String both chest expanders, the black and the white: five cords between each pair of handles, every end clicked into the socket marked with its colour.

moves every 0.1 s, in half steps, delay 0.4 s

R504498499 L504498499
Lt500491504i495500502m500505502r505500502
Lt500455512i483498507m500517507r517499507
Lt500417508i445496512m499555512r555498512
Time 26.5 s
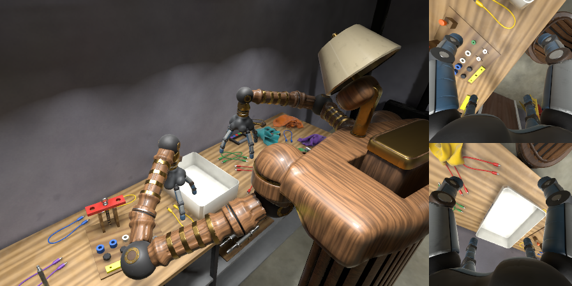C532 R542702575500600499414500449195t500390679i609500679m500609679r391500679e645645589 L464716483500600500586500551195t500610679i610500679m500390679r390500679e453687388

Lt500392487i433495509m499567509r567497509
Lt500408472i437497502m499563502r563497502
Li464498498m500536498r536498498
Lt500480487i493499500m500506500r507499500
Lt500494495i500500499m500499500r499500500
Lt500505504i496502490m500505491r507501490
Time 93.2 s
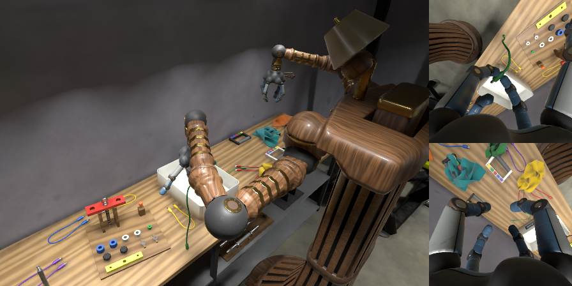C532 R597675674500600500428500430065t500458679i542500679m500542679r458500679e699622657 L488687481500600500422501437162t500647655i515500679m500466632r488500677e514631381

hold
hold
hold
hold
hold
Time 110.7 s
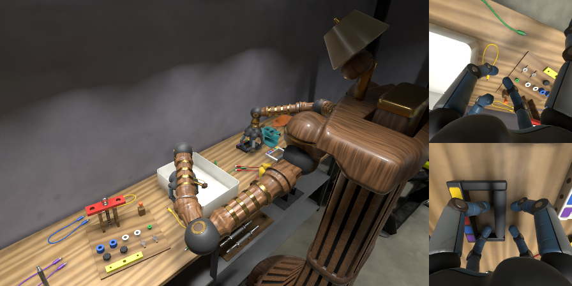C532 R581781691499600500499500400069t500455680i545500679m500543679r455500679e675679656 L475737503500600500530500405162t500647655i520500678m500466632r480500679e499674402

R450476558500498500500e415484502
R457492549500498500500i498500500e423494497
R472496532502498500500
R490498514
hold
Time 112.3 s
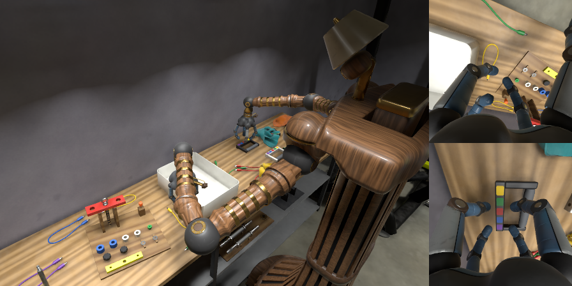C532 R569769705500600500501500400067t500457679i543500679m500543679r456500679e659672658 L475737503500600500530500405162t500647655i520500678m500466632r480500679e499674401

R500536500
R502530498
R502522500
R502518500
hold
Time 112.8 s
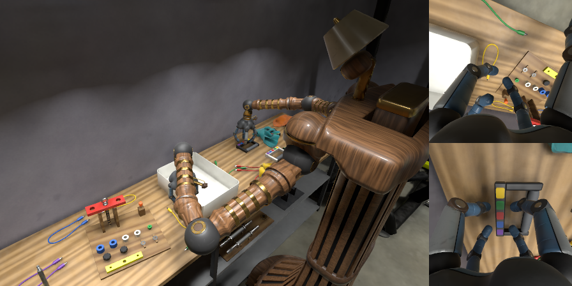C532 R568776705500600499500499400067t500457679i543500679m500543679r456500679e656676656 L475737503500600500530500405162t500647655i520500678m500466632r480500679e499674401

R504504497
hold
R502504498i501500500r501500500
Rt500502500i497500500m500498500r502500500
Rt500504500i495500500m500496500r504500500
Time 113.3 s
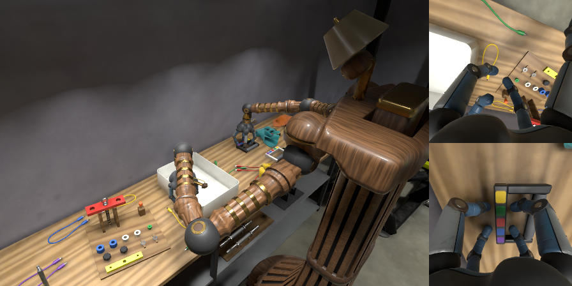C532 R568782705500600500499500400067t500457679i542500679m500543679r457500679e654679655 L475737503500600500530500405162t500647655i520500678m500466632r480500679e499674401

Rt500504500r504500500
Rt500504500i495500500m500496500r504500500
Rt500504500i495500500m500496500r504500500
Rt500504500i495500500m500496500r504500500
Rt500504500i495500500m500496500r504500500
Rt500504500i495500500m500496500r504500500
Rt500504500i495500500m500496500r504500500
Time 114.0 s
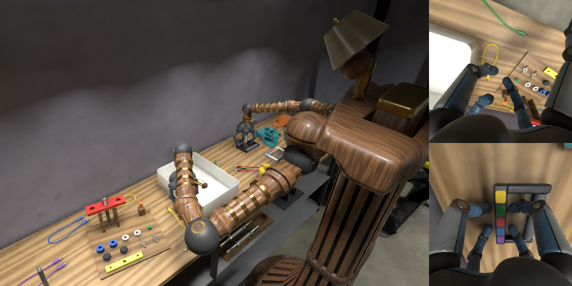C532 R568782705500600500500500400059t500461679i538500679m500539679r460500678e654679655 L475737503500600500530500405162t500647655i520500678m500466632r480500679e499674401

Rt500504500i495500500m500496500r504500500
Rt500504500i495500500m500496500r504500500
Rt500504500i495500500m500496500r504500500
Rt500504500i500501500m500496500r504500500
Rt500499500i501500500m500496500r504500500
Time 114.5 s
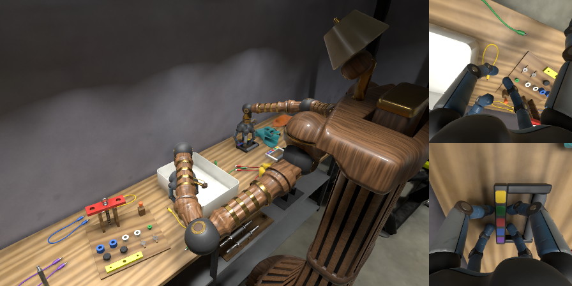C532 R568782705500600500500500400047t500467679i532500679m500534679r466500678e654679655 L475737503500600500530500405162t500647655i520500678m500466632r480500679e499674401

Rm500495500r505500500
R502504498500500500500t500501500i499500500m499499500r501500500
Rt500513495i482500492m499484492r516500492
Rt500525487i466500480m499469480r531501480
Rt500530481i458499471m499458470r540501471
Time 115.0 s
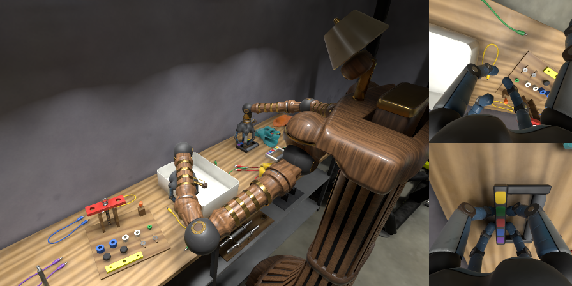C532 R568782705500600500500500400038t500471679i530500679m501529679r471500679e654679655 L475737503500600500530500405162t500647655i520500678m500466632r480500679e499674401

Ri461495473m496463474r535505475
Rt500524484i466488476m492467477r529511480
R504496497i470482478r522519486
Ri471479479r521522486
Ri471478478r522524485
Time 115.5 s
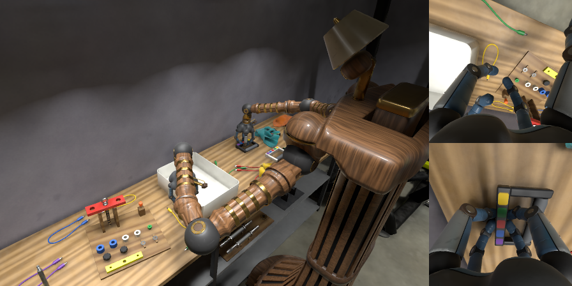C532 R568782705500600500500500400023t500478676i522508675m506521674r481493673e654679655 L475737503500600500530500405162t500647655i520500678m500466632r480500679e499674401

R502486500i470476477r522525484
R502472500i470475477r521527484
R504452497500502500500i470473477r521529484e503474510
R503442493500508500500t500523485i470472476m493468477r521530484e510468511
R509450480500530500500i470470476r521532484e520478509
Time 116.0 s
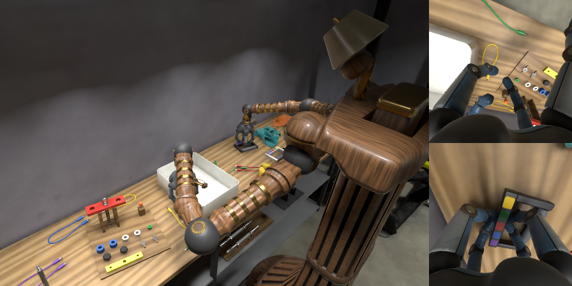C532 R568782705500600500500500400020t500480675i518512674m504519674r486488671e654679655 L475737503500600500530500405162t500647655i520500678m500466632r480500679e499674401

R515472461498554500500e527496504
R517488453498566500500t501523484i469469475r522532483e527504502
R517498451498570500500
R517500451498572500500
R515500453498574500500
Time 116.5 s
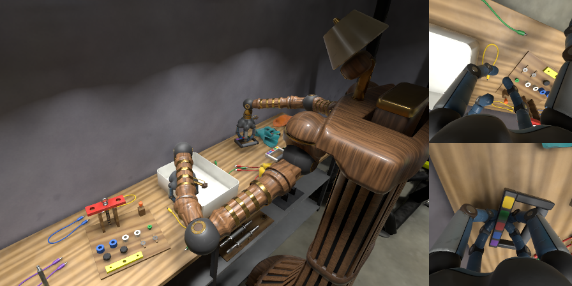C532 R569771702500600501483501401020t500480675i518511674m504519674r486488671e662673658 L475737503500600500530500405162t500647655i520500678m500466632r480500679e499674401

R510500456498572500500e514514496
R507500465500572500500t501524484m492468477
R500498472500572500500
R495500479498572500500
R490502487498572500500e485520492
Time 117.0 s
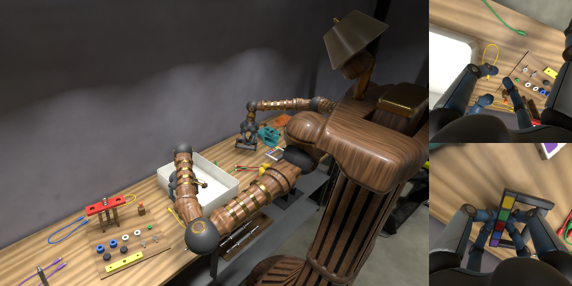C532 R573770690500600500429500430020t500480675i518511674m504519674r486488671e670677657 L475737503500600500530500405162t500647655i520500678m500466632r480500679e499674401

R485502496500572500500t501524484m491468477e477516493
R478500503498572500500e469516493
R473500510500570502500e463514493
R469500521500570502500t501524483r521533483e453510495
R463502526500572502500t501524483m490468476e446510492
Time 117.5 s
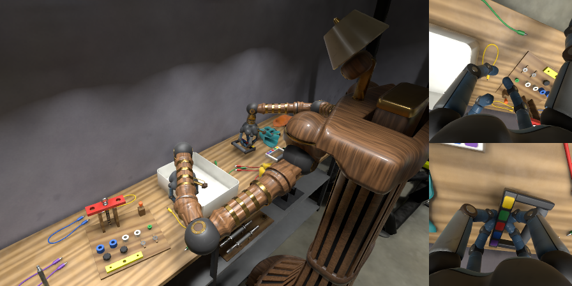C532 R572771683500600500400500492020t500480675i518511674m504519674r486488671e671681655 L475737503500600500530500405162t500647655i520500678m500466632r480500679e499674401

R462500528502572502500t501524483e442506492
R460500528502572502500t501524483
R460500530502572502500t501525483
R462502528502570502500t501525483
R469512523502558502500t501525482m490467476e443502486
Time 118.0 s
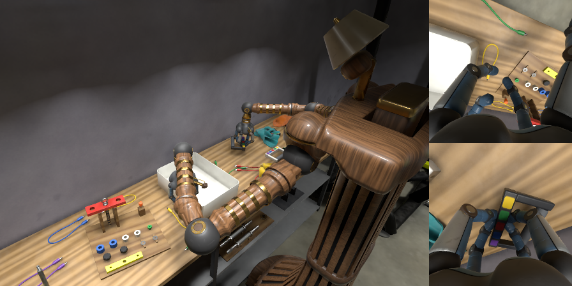C532 R563772687500600499419501558020t500480675i518511674m504519674r486488671e661685653 L475737503500600500530500405162t500647655i520500678m500466632r480500679e499674401

R476524518502544502500t502525482e449504485
R488530512502526502500t502525482e461508485
R498532502t502525482e478510489
R504526499t502525483m489467476
R504520499t502525483
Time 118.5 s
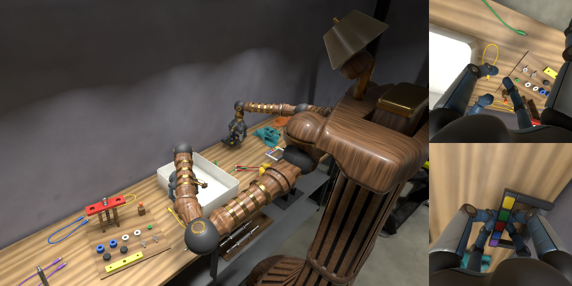C532 R552774695500600499472501596020t500480675i518511674m503519674r486488671e645686650 L475737503500600500530500405162t500647655i520500678m500466632r480500679e499674401

R500510502t502525482
R497502505t502525482
R493496509t502525482
R490496512t502525482
R490496514t502525482m489467475
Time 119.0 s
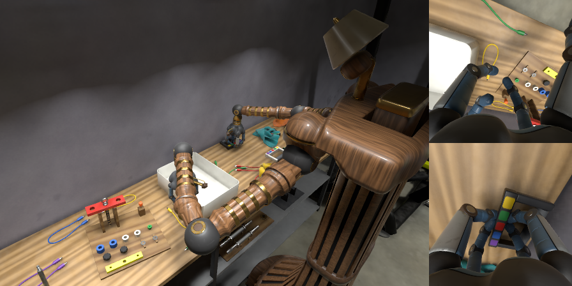C532 R550782696500600500483500599020t500480675i518511674m503520674r486488671e640689647 L475737503500600500530500405162t500647655i520500678m500466632r480500679e500674401

R492496511t502525482
R493496509t502525482
R495498507t502525482
R499498504t502525481
Rt502526481
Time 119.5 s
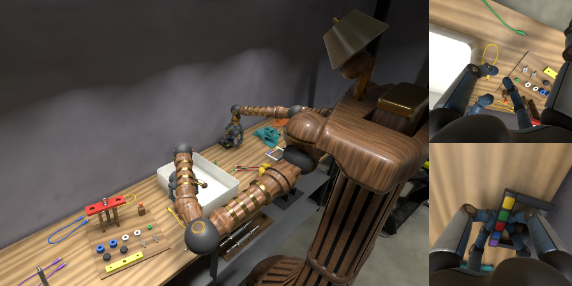C532 R548782699500600500483500599020t500480675i518511674m503520674r486488671e635687646 L475737503500600500530500405162t500647655i520500678m500466632r480500679e500674401

Rt502526481
R504496499t502526482m488467475
Rt502526482
Rt502526481
R500498502t502526481
